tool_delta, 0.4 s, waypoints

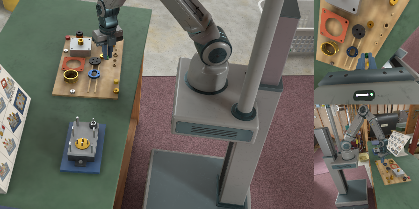R -105 1194 1553, -1 100 0, 87 0 49, 10. Base. Camera 1286, 5 68 73, 100 -8 0

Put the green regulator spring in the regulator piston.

R374419476500500500498 B500500500
